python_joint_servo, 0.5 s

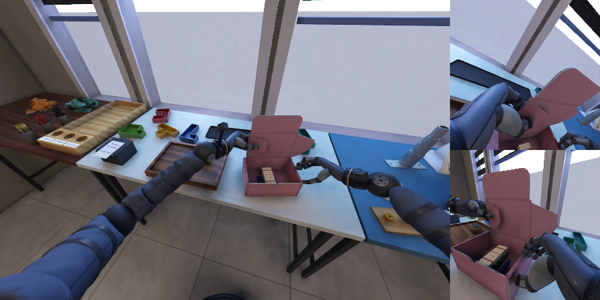R joints 22 64 -29 98 112 -33 -11, 554 -266 85, 11 68 -72, 93 18 31, 44, tips 16 17 124, 21 76 126, 4 76 126, -13 77 122, -27 79 109. L joints 47 18 -49 90 41 -34 82, 635 -85 162, 8 -94 -34, -100 -8 0, 6, tips 16 -30 124, 21 -51 124, 4 -52 125, -12 -53 121, -27 -53 110. Torso joints 617. Base. Head 4 41. Camera 133 5 557, 76 5 -65, 6 -100 0
right.servo_j([0.382, 1.111, -0.510, 1.708, 1.960, -0.575, -0.188])
right.gripper.move(0.044)
right.move_thumb(0.016, 0.017, 0.124)
right.move_index(0.021, 0.076, 0.126)
right.move_middle(0.004, 0.076, 0.126)
right.move_ring(-0.013, 0.077, 0.122)
right.move_little(-0.027, 0.079, 0.109)
left.servo_j([0.816, 0.311, -0.859, 1.571, 0.723, -0.600, 1.440])
left.gripper.move(0.006)
left.move_thumb(0.016, -0.030, 0.124)
left.move_index(0.021, -0.051, 0.124)
left.move_middle(0.004, -0.052, 0.125)
left.move_ring(-0.012, -0.053, 0.121)
left.move_little(-0.027, -0.053, 0.110)
torso.move(0.617)
base.move(0.000, 0.000, 0.000)
head.move(0.062, 0.713)

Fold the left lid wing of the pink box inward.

right.servo_j([0.391, 1.108, -0.526, 1.702, 1.945, -0.581, -0.173])
right.gripper.move(0.042)
right.move_thumb(0.017, 0.018, 0.124)
right.move_index(0.020, 0.073, 0.126)
right.move_ring(-0.013, 0.078, 0.122)
left.servo_j([0.796, 0.340, -0.849, 1.615, 0.723, -0.612, 1.447])
left.gripper.move(0.050)
left.move_thumb(0.015, -0.009, 0.124)
left.move_index(0.022, -0.078, 0.125)
left.move_middle(0.004, -0.079, 0.124)
left.move_ring(-0.013, -0.075, 0.121)
left.move_little(-0.027, -0.079, 0.109)
head.move(0.064, 0.713)
